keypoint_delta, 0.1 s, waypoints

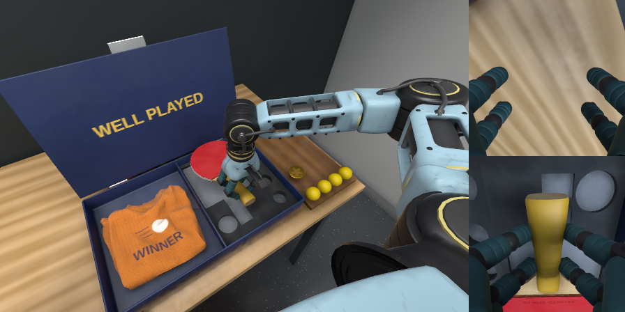R 15 506 335, 1 100 0, -85 1 -53, 23, tips 18 -19 130, 19 20 131, -19 18 131, -19 -16 131. L -423 413 64, 0 100 0, 3 0 -100, 69, tips 19 43 131, 19 -42 131, -19 -43 131, -19 43 131. Base. Head -32 49. Camera 1403, 0 75 66, 100 0 0

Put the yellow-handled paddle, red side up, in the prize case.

R489534491485500494511500510t500525488i500459473m500460473r500541471 L501499500501501496498501505t500500500i500500500m500500500r500500500 B500499500 E501500
